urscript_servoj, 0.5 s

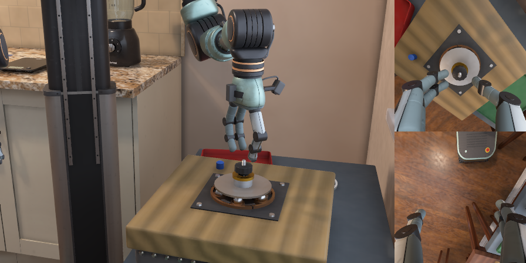R joints 13 -8 98 -8 -111 -91, 478 -197 206, 0 0 -100, 0 100 0, 126, tips 0 -75 146, 12 74 147, -12 74 147. L joints 19 17 88 17 -107 -166, 509 347 204, 0 1 -100, 97 25 0, 43, tips 0 30 145, 12 -29 147, -12 -29 147. Torso joints 886. Base. Camera 1406 94 561, -93 16 -33, 17 99 1
servoj([0.2300, -0.1326, 1.7178, -0.1387, -1.9460, -1.5915]) # right
rq_move(0) # right
set_thumb([0.000, -0.075, 0.146]) # right
set_index([0.012, 0.074, 0.147]) # right
set_middle([-0.012, 0.074, 0.147]) # right
servoj([0.3271, 0.3020, 1.5377, 0.2928, -1.8656, -2.9001]) # left
rq_move(169) # left
set_thumb([0.000, 0.030, 0.145]) # left
set_index([0.012, -0.029, 0.147]) # left
set_middle([-0.012, -0.029, 0.147]) # left
set_torso([0.886])
set_base([0.000, 0.000, 0.0000])

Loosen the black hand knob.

servoj([0.3068, 0.2846, 1.4718, 0.2716, -1.7816, -2.9172]) # left
set_thumb([0.000, 0.031, 0.145]) # left
set_middle([-0.012, -0.030, 0.147]) # left
